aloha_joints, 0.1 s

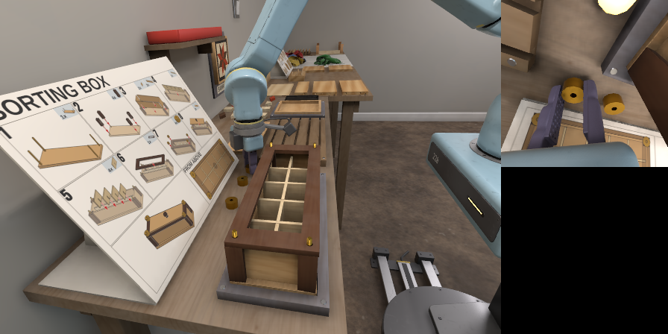R joints 9 51 15 101 -33 37 -24, 587 18 0, 0 0 -100, -58 82 0, 23. Torso joints 528. Base. Camera 443 574 297, 23 -86 -46, -97 -22 -7
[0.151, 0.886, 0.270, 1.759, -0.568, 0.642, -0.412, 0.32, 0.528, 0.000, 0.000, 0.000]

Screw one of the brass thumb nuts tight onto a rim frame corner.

[0.169, 0.819, 0.295, 1.764, -0.561, 0.715, -0.454, 0.01, 0.529, 0.000, 0.000, 0.000]
